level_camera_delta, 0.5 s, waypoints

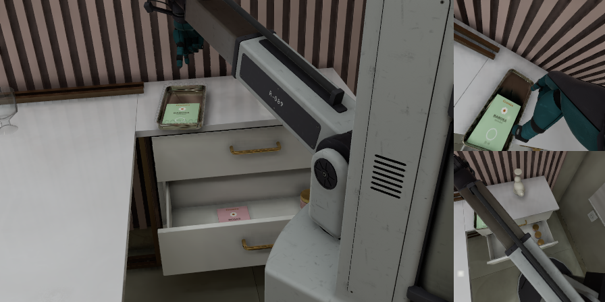R -142 528 1365, -4 96 -29, 12 29 95, 53, tips 15 -1 122, 15 97 120, 6 36 87, -9 31 78, -18 32 70. Camera 1011, -2 52 85, 100 3 0

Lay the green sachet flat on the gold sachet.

R500498499500500500512t499491500i501507499m500499500r500500500l500500500
